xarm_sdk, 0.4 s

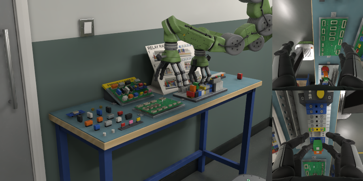R 332 211 88, -1 -1 -100, -100 1 1, 45, tips 18 -30 147, 18 31 146, -18 19 147, -18 -20 147. L 279 518 164, 0 0 -100, 100 -4 0, 126, tips 18 74 147, 18 -74 147, -18 -74 147, -18 74 147. Base. Camera -622 1595 545, 69 -66 -29, -69 -72 -1
right.set_servo_cartesian([331.8, 211.3, 88.1, 179.7, -0.4, -90.7])
right.set_gripper_position(302)
right.move_thumb(18.4, -30.3, 146.6)
right.move_index(18.4, 30.5, 146.4)
right.move_middle(-18.4, 19.3, 147.2)
right.move_ring(-18.4, -19.7, 147.1)
left.set_servo_cartesian([279.3, 518.0, 163.6, 179.9, 0.0, 87.5])
left.set_gripper_position(850)
left.move_thumb(18.4, 74.0, 146.6)
left.move_index(18.4, -74.1, 146.5)
left.move_middle(-18.4, -74.1, 146.5)
left.move_ring(-18.4, 74.1, 146.5)
base.move(0.0, 0.0, 0.0)

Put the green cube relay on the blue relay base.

right.set_servo_cartesian([332.7, 210.5, 83.8, 179.6, -0.4, -91.2])
right.move_index(18.4, 30.6, 146.4)
right.move_middle(-18.4, 5.7, 142.5)
right.move_ring(-18.4, -6.9, 142.5)
left.set_servo_cartesian([279.3, 518.8, 163.2, 179.9, 0.0, 87.5])
base.move(0.0, 0.1, 0.0)
